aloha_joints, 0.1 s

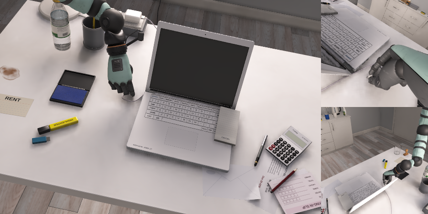R joints -6 -10 72 55 -43 64, 262 -157 750, 25 0 -97, -15 -99 -4, 0, tips 14 37 124, 21 54 126, 5 44 66, -12 41 59, -27 39 53. Torso joints 454. Base. Camera 76 -983 1628, 23 63 -74, 97 -22 11
[-0.101, -0.180, 1.253, 0.957, -0.743, 1.125, 0.00, 0.014, 0.037, 0.124, 0.021, 0.054, 0.126, 0.005, 0.044, 0.066, -0.012, 0.041, 0.059, -0.027, 0.039, 0.053, 0.454, 0.000, 0.000, 0.000]

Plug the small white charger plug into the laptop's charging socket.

[-0.099, -0.189, 1.279, 0.961, -0.754, 1.134, 0.00, 0.016, 0.045, 0.122, 0.020, 0.047, 0.123, 0.005, 0.044, 0.066, -0.011, 0.041, 0.059, -0.027, 0.039, 0.053, 0.454, 0.000, 0.000, 0.001]
